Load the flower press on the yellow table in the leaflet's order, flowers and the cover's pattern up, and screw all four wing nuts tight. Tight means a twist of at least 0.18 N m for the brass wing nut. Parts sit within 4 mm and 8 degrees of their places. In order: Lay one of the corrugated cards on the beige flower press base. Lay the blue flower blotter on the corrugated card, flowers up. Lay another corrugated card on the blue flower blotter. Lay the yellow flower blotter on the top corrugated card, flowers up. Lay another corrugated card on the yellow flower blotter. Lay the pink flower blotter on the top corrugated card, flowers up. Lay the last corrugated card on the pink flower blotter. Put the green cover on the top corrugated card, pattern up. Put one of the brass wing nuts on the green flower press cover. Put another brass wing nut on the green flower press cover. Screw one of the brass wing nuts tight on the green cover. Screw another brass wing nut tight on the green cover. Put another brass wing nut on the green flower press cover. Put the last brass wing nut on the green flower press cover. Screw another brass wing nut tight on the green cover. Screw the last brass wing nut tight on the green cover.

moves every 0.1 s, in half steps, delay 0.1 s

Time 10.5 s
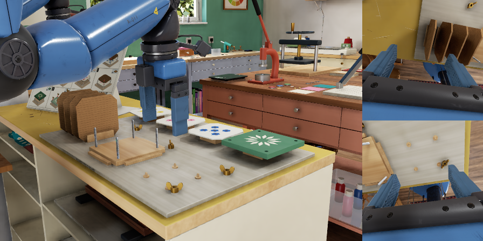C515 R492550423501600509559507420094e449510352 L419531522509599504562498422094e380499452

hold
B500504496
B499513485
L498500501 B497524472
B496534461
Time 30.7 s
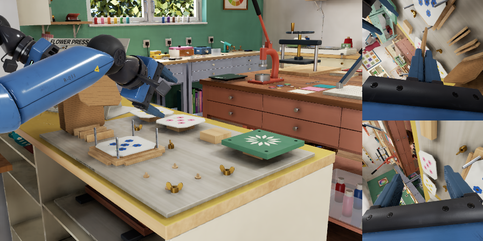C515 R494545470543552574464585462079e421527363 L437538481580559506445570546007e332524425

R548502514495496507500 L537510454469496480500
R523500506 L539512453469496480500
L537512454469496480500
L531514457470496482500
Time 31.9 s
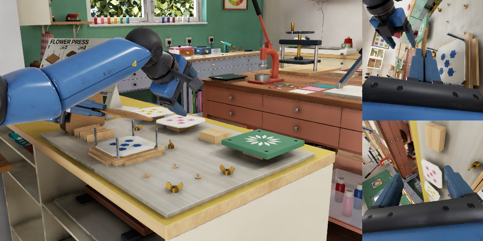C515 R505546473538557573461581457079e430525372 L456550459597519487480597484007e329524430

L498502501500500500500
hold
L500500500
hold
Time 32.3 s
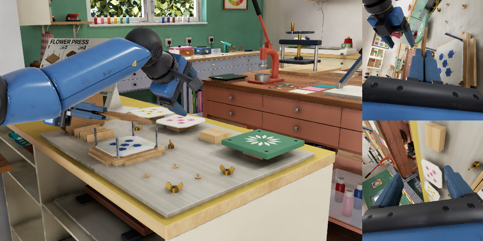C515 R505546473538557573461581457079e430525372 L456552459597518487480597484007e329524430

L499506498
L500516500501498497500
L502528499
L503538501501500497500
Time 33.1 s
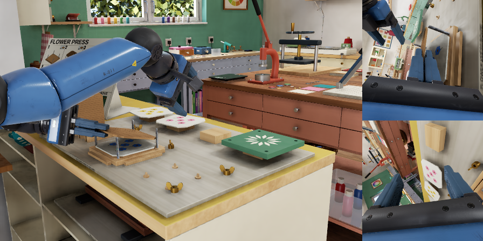C515 R505546473538557573461581457079e430525372 L456563459598516488482597484007e332525432

L500512500
hold
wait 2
L500498500500500500523
hold
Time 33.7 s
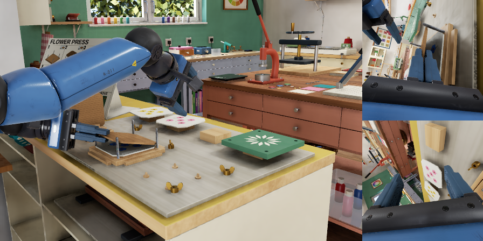C515 R505546473538557573461581457079e430525372 L456565459598516488482597484007e333525432

hold
hold
hold
hold
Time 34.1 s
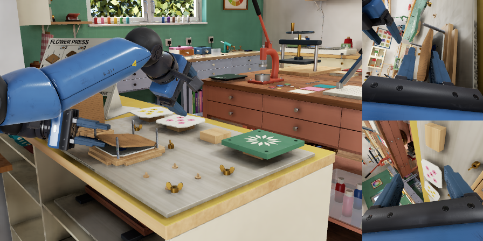C515 R505546473538557573461581457079e430525372 L456565459598516488482597484030e333525432

L493500495
L481500485
L468500474503500501500
L455498460504502500500
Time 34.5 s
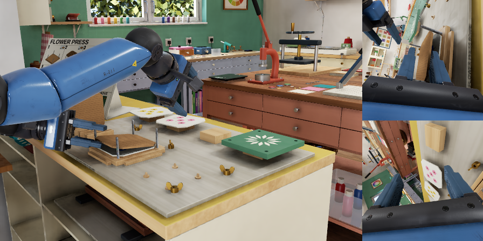C515 R505546473538557573461581457079e430525372 L454565457598517488481597485030e331525431

L457492466512506501500
L475484482523510501500
L496480497530514502500
L510480506533516503500
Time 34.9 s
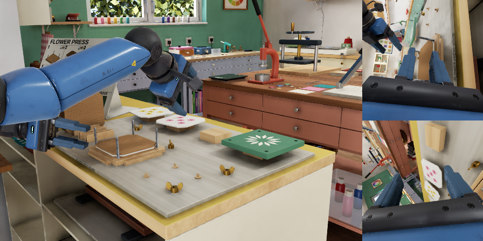C515 R505546473538557573461581457079e430525372 L446563451597519485480598499030e323522428

L515478512533516503500
L517478516533516503500
L517480516533514503500
L520478517533514503500
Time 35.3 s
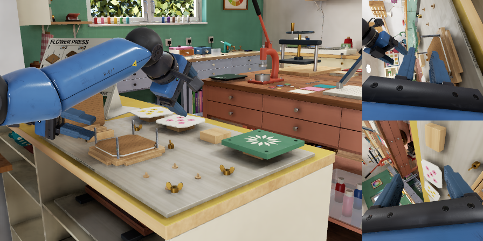C515 R505546473538557573461581457079e430525372 L450558454594526479479594526030e326523428

L521478518533516503500
L522480520533516503500
L522480520533514503500
L523478522533514503500
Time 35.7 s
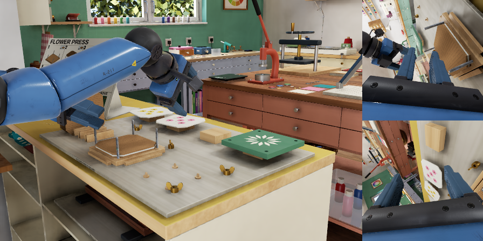C515 R505546473538557573461581457079e430525372 L455553459591535476483582554030e334525431

L523478522533516503500
L522480525533516503500
L522480525535514502500
L523478526535514502500
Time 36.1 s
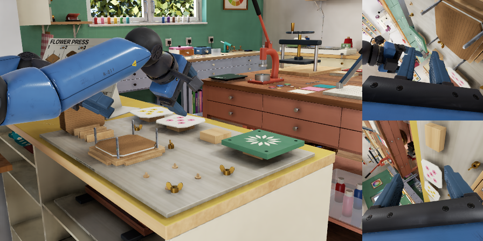C515 R505546473538557573461581457079e430525372 L459549463587542476488567573030e340526435

L522478529533516503521
L521480532533516503500
L522480534533514503540
L521478536533514503534
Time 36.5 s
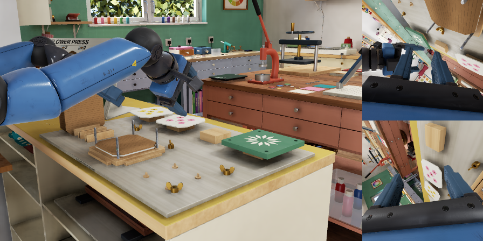C515 R505546473538557573461581457079e430525372 L465544471583551478498543590052e350527441

L520478543533514503540
L521478552533514503526
L519482558534516505500
L514488565534516505500
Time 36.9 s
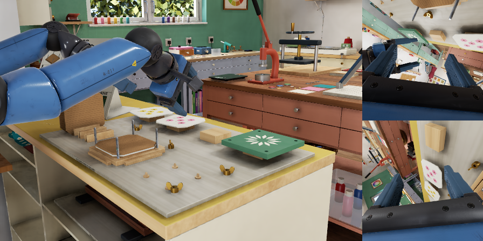C515 R505546473538557573461581457079e430525372 L469540480580557482507521597092e357526446

L508496568533514503500
L504502563533514503500
L499504559533514503500
L496508558535514502500
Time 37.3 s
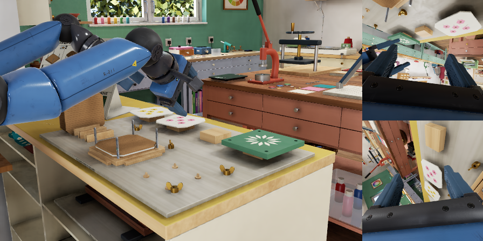C515 R505546473538557573461581457079e430525372 L471540496577563489520493598092e366524454

L496510556535514502500
L495512555533514503500
L495514555533514503500
L494514553533514503500
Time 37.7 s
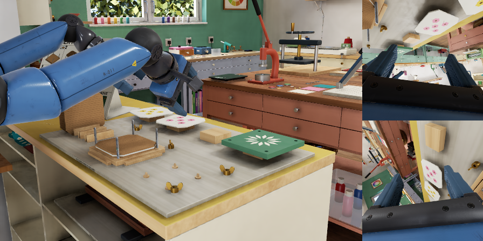C515 R505546473538557573461581457079e430525372 L470542507575566496530472591092e368523457

L493516551533514503500
L494516553535516502500
L492516554536514504500
L493516551534514505500
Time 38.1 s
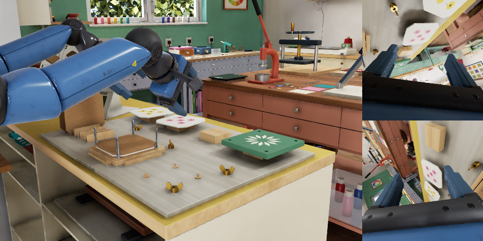C515 R505546473538557573461581457079e430525372 L469546519574567505541450576092e370522461

L493516551533514503500
L491514552533514503500
L493516551533514503500
L493516551533514503500
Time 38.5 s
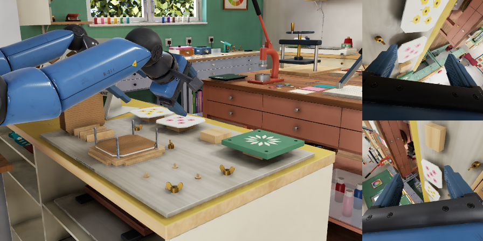C515 R505546473538557573461581457079e430525372 L467550531573567514550434556092e370521464

L493512547530514502500
L494508537526510502500
L495508525517506502500
hold
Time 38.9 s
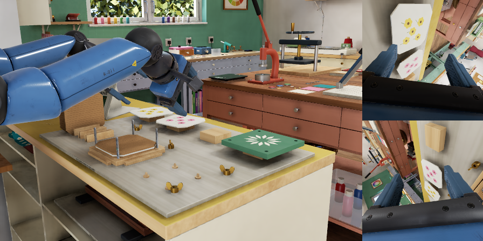C515 R505546473538557573461581457079e430525372 L466553540573565521555425536092e371520467

L501500502502500499500
hold
L499498498
L499504498
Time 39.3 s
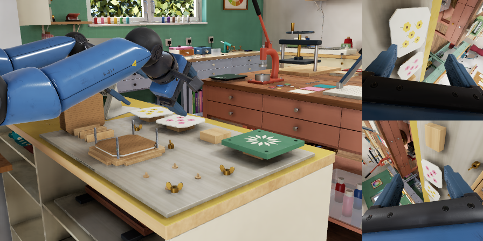C515 R505546473538557573461581457079e430525372 L466553541574564522555424535092e371520467

L500516500
L502530499
L504542503500502500500
L511544503
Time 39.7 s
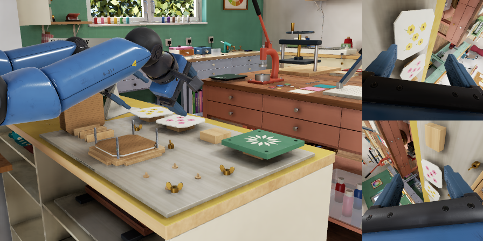C515 R505546473538557573461581457079e430525372 L466559541574564521556424534092e371520467

L519536506
L521524505
L515516503
L509508504500500500476
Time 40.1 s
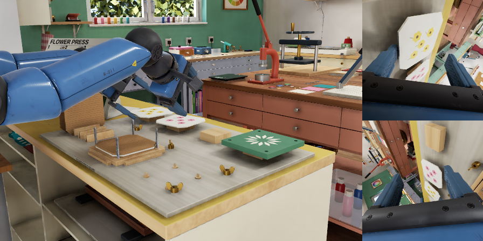C515 R505546473538557573461581457079e430525372 L470565542574564521556424534092e374518469

L504500503
L503496501500500500460
L503492501500500500460
L503490501500500500460
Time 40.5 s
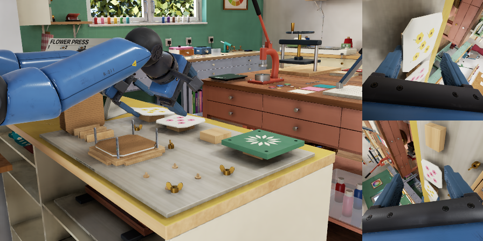C515 R505546473538557573461581457079e430525372 L471565542574564521556424534066e375518471

L504490503500500500462
L504490503500500500460
L504488503500500500470
L505486502
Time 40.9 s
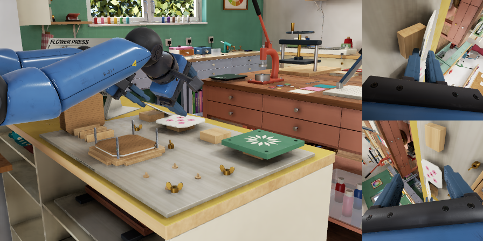C515 R505546473538557573461581457079e430525372 L472563543574564521556424534004e376517471

L506486503
L504492503
L505492502
L504486503
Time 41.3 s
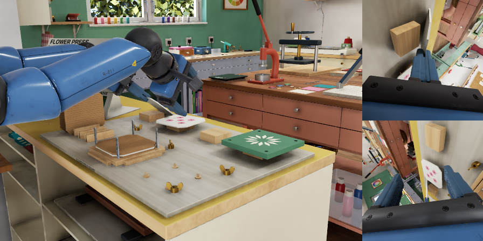C515 R505546473538557573461581457079e430525372 L473560544574564521556424534002e377517472

L501474502
L498464492
L496458475
L492462450502496499500
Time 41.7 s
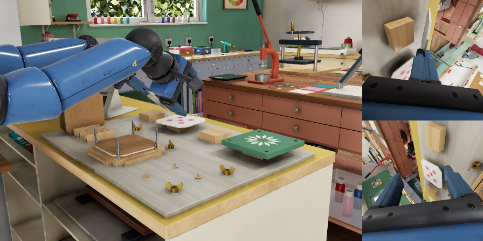C515 R505546473538557573461581457079e430525372 L473554543574564521556425534002e377517472

L487476423504494498500
L485490406507494496500
L483496403512492494500
L480498402513490491500
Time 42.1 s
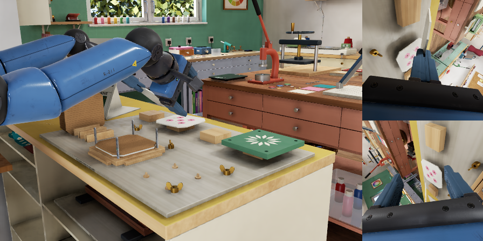C515 R505546473538557573461581457079e430525372 L470550526574562527553422534002e369523459

L480500402514490488500
L481500404515488485500
L481502406517488485500
L480502405517490485500
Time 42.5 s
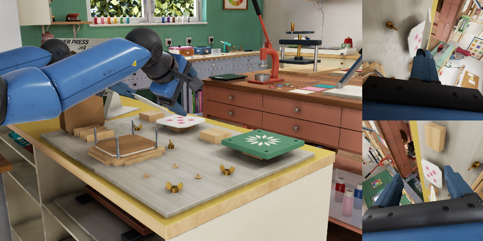C515 R505546473538557573461581457079e430525372 L466550504576551540543414529002e354527443

L480500402515492485500
L480500402514494484500
L480500402513498482500
L482502401509502482500
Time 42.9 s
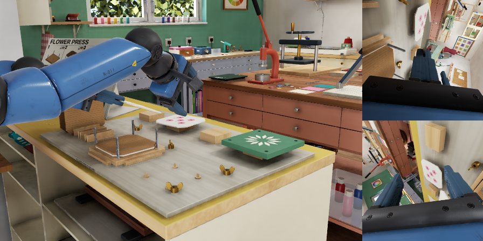C515 R505546473538557573461581457079e430525372 L461550482578537550531407520002e338526438

L483502403506508481500
L484506413503512485500
L487512428502514487500
L492514450500510491500
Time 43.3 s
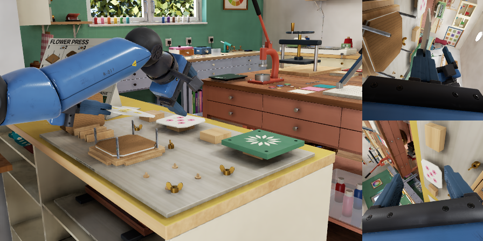C515 R505546473538557573461581457079e430525372 L457551462585525546520403515002e329525442

L498514479500504496500
L500514496
hold
hold
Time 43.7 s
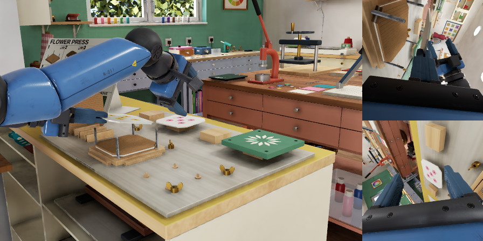C515 R505546473538557573461581457079e430525372 L456554457588522543517402514002e328524443

hold
hold
L501506502500498500500
L502514504500496500500
L504524503
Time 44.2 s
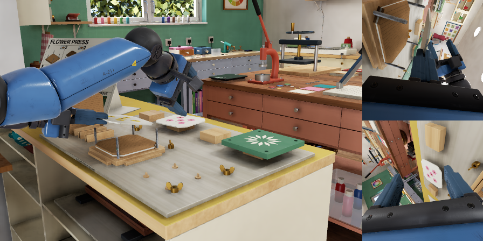C515 R505546473538557573461581457079e430525372 L457555457587522544517403514002e328525443

L504532503498498501500
L504538503
L502536504
L501528502
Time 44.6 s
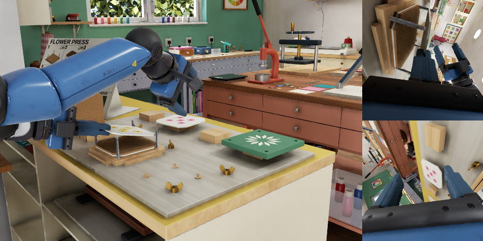C515 R505546473538557573461581457079e430525372 L457563458586522545518403515002e331525443

L500518500
L500508500
L500502500
hold
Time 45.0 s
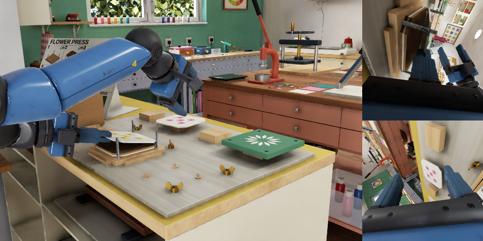C515 R505546473538557573461581457079e430525372 L458565458586523545518403515002e332525443

hold
L500500500500500500522
hold
hold
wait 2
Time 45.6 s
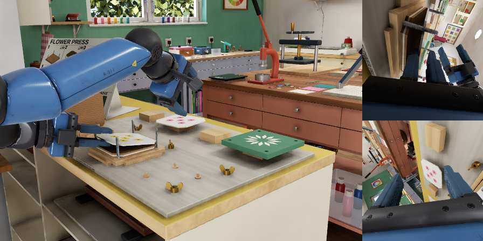C515 R505546473538557573461581457079e430525372 L458566458586523545518403515024e332525443

hold
L497498499
L488498490
L474500480
L459498469500498500500
